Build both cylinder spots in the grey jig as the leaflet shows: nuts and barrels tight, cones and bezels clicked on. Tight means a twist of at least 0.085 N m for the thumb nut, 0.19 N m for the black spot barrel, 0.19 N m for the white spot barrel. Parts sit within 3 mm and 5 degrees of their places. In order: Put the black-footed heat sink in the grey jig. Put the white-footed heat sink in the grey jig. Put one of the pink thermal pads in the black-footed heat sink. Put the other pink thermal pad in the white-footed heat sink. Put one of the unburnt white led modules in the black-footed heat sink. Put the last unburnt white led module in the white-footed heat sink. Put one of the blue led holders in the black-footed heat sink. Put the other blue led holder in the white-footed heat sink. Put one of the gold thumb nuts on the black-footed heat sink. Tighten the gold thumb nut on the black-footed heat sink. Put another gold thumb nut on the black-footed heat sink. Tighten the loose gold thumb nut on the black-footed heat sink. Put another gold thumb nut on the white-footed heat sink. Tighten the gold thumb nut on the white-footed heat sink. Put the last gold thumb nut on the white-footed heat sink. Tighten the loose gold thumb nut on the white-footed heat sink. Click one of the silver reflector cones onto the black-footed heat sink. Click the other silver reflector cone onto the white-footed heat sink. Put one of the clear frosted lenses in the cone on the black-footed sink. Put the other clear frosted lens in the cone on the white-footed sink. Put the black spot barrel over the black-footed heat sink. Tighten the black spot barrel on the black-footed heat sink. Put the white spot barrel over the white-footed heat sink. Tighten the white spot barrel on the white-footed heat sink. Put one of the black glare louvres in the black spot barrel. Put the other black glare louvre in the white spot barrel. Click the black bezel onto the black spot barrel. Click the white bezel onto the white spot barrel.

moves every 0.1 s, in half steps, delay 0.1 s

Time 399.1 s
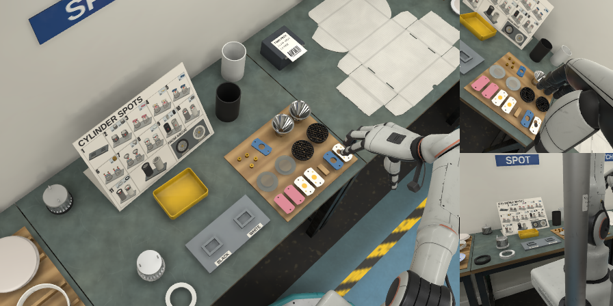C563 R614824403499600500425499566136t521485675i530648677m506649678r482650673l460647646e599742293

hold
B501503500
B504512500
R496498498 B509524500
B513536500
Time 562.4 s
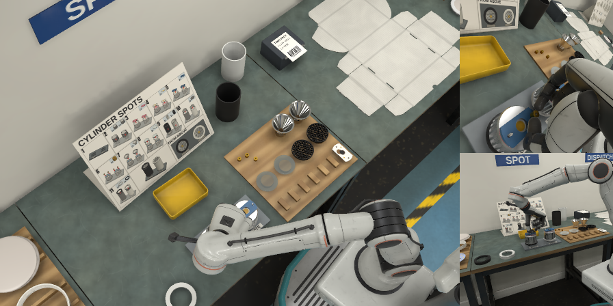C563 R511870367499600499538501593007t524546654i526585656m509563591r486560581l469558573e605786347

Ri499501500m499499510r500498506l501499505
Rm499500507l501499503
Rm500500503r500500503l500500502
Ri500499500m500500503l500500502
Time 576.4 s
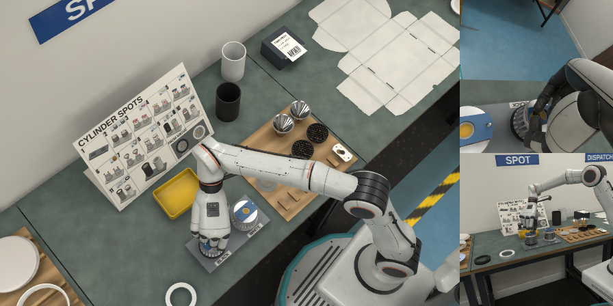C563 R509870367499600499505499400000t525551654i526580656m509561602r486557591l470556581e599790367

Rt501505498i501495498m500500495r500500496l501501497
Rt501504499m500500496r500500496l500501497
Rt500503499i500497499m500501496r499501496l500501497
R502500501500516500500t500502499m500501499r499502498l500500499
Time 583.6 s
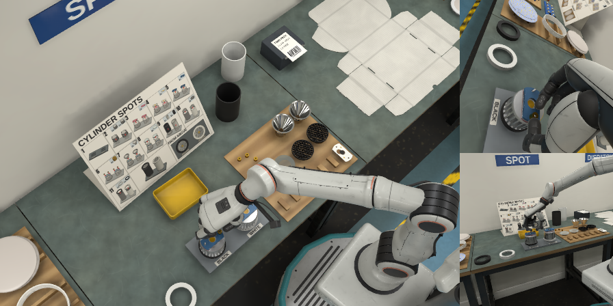C563 R509869368500600501409500460008t524546654i526587656m509562605r486557594l470555585e634778354

R498500499496430498500
R498500499496422498500
R500500500497418496500
R500500500497414496500i499500500
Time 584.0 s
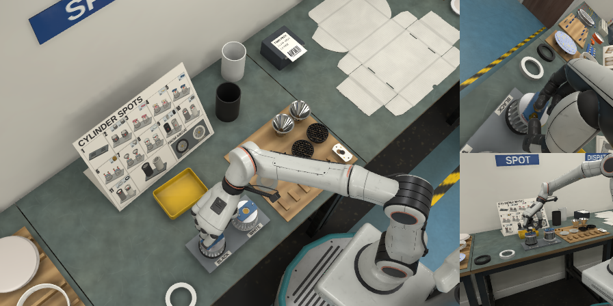C563 R509868367499600501444500417008t524546654i526587656m509562605r486557594l470555585e620781360

R501500498497414496500
R501502498497428496500
R503506499499452497500
R503506499499474497500t500505500i500495500
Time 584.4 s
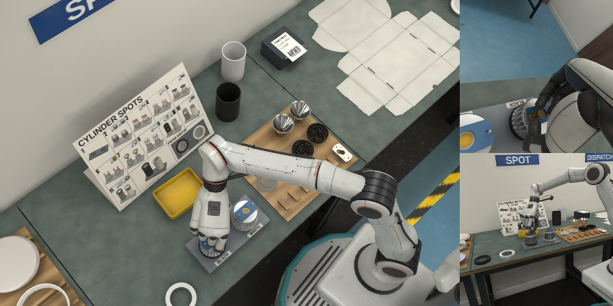C563 R508869367498600500498500400008t524546654i525588656m509562605r486557594l470555585e602788366

R503502499499490497500
Ri501495500
Rt500503500i501495500
Rt500497500i501495500
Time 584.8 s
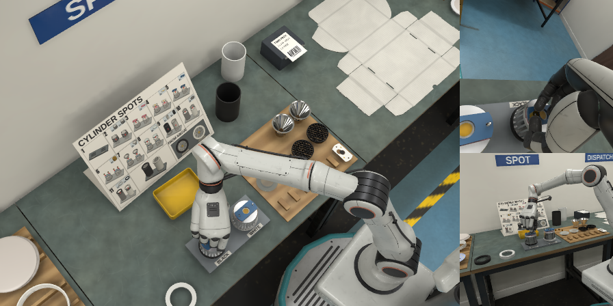C563 R508870367499600499506499400001t524550654i526583657m509562605r486557594l470555585e599790367

Rt500498500i500499500
Rt500502499i500497498m500500499r500501499l500500499
Rt501507497i501495496m500500496r500500496l501500496
Rt501509496i501492495m500500495r500500496
Rt501507497i501493496m500500495r500500496l501501496
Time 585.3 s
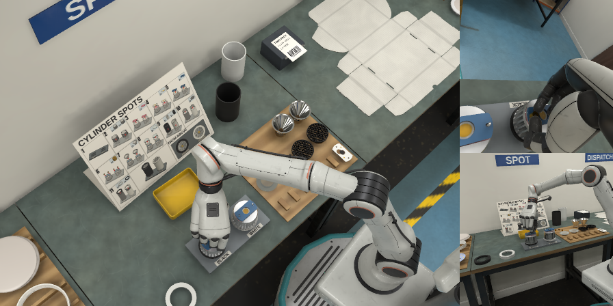C563 R508870367499600499505499400000t524550654i526580656m509562603r486557592l470555583e598791367

Rt501508498i501492497m500500495r500500496l501501496
Rm500500496r500500496
Rt501508497m500500496r499501496l500501497
Rm500500496r499501496l500501497
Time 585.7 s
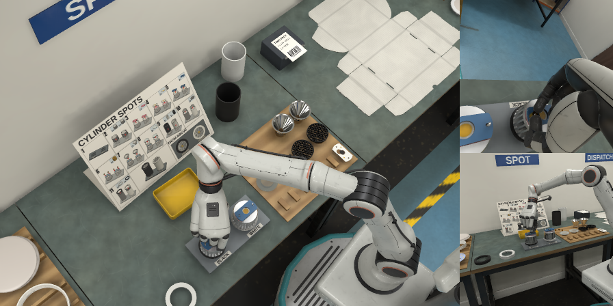C563 R508870367499600499505499400000t524551654i526579656m509562597r487557587l471556578e598791367

Rm500500496r499501496l500501497
R504500502500518500500m500501496r500501496l500501497
R503500504500554500500
R505500504499578502500m500502498r500502498l500501498
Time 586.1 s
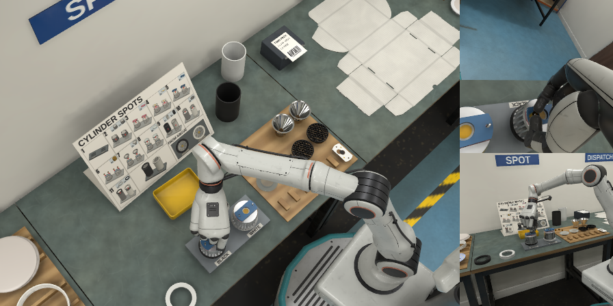C563 R508870367500600499500499400000t524551654i526579656m509562591r486558582l470558574e600790367

R505498503499586502500
R505498503501586503500
R505498503500586504500r499502499
R506498501502580505500
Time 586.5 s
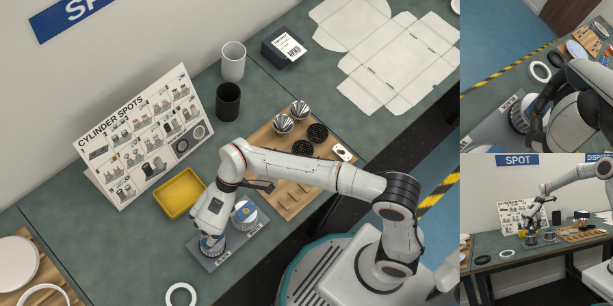C563 R509870368502600499442500418000t523552654i526579656m509564589r486559580l469559572e616782362

R506498501502572505500
R504498500502566505500
R504498500501556503500
R504500500501548503500
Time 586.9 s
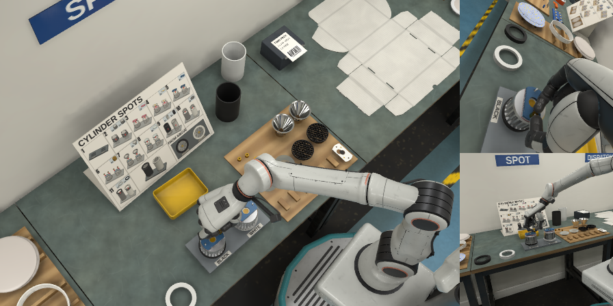C563 R509870368500600499408500462000t523552654i526579656m509564589r485561579l469559572e632778355

R504500500503546504500
R505500498502544501500
R504500497502544501500
R503500499502542501500
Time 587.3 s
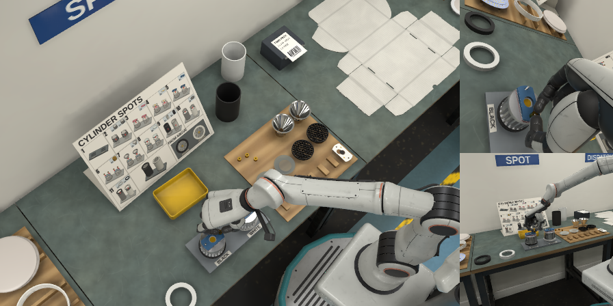C563 R510870368500600498400500497000t523552654i526579656m509564589r485561579l469559572e639778352

R503500499502540501500
R503500499502540501500
R504500497500544500500
R504500497500546500500
